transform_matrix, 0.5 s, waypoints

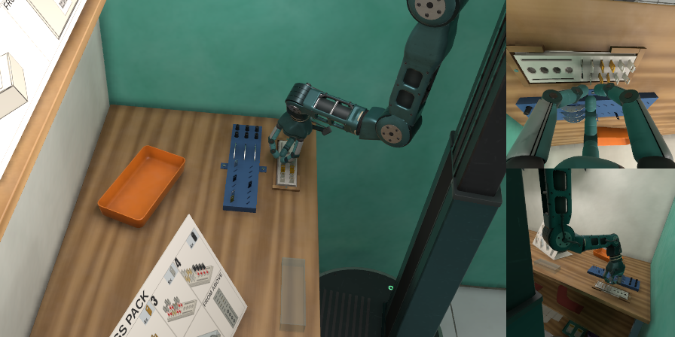R 361 -129 53, 24 14 -96, 32 92 21, 10, tips 0 -13 153, 13 8 153, -10 6 152. Base. Camera 266 1198 1292, 9 -71 -70, -98 -19 6
matrix: -0.917 0.317 0.243 0.361 0.356 0.924 0.139 -0.129 -0.180 0.214 -0.960 0.053; gripper: 0.010; thumb: 0.000 -0.013 0.153; index: 0.013 0.008 0.153; middle: -0.010 0.006 0.152
base: 0.000 0.000 0.000

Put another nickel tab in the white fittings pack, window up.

matrix: -0.964 -0.192 0.185 0.451 -0.154 0.967 0.201 -0.095 -0.218 0.165 -0.962 0.063; gripper: 0.009; index: 0.013 0.007 0.153; middle: -0.011 0.007 0.153
base: 0.000 0.000 -0.001
